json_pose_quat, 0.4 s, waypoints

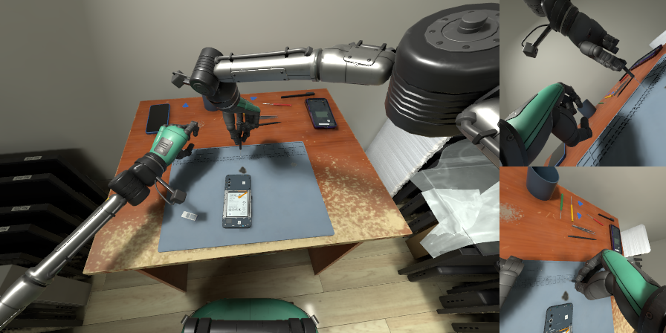R 556 30 849, -26 -4 -97, 85 -49 -20, 0, tips 15 36 125, 21 49 123, 4 52 123, -9 33 67, -19 34 62. L 574 161 824, 74 -24 -63, -53 37 -76, 11, tips 17 -29 106, 18 -65 108, 7 -44 74, -10 -40 66, -21 -39 60. Base. Head 0 44. Camera 148 0 1258, 60 0 -80, 0 -100 0
{"right": {"position": [0.556, 0.030, 0.849], "rotation": [0.047, -0.854, -0.504, 0.123], "gripper": 0.000, "thumb": [0.015, 0.036, 0.125], "index": [0.021, 0.049, 0.123], "middle": [0.004, 0.052, 0.123], "ring": [-0.009, 0.033, 0.067], "little": [-0.019, 0.034, 0.062]}, "left": {"position": [0.574, 0.161, 0.824], "rotation": [0.283, -0.460, 0.778, -0.322], "gripper": 0.011, "thumb": [0.017, -0.029, 0.106], "index": [0.018, -0.065, 0.108], "middle": [0.007, -0.044, 0.074], "ring": [-0.010, -0.040, 0.066], "little": [-0.021, -0.039, 0.060]}, "base": [0.000, 0.000, 0.000], "head": [0.003, 0.766]}

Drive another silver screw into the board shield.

{"right": {"thumb": [0.015, 0.041, 0.123], "index": [0.021, 0.047, 0.122], "middle": [0.004, 0.050, 0.122], "ring": [-0.009, 0.032, 0.068], "little": [-0.019, 0.033, 0.063]}, "left": {"thumb": [0.017, -0.028, 0.106]}, "head": [0.004, 0.766]}
